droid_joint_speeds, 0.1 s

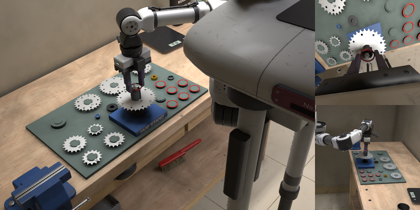R joints 65 100 -77 124 106 -94 66, 623 -2 150, 0 1 -100, -8 -100 -1, 41. Torso joints 662. Base. Camera -149 628 840, 57 -54 -62, -71 -70 -6

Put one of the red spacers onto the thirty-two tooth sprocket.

[-0.01, -0.02, -0.03, 0.01, -0.03, 0.02, 0.01, 0.80, 0.000, 0.000, 0.000, 0.00]
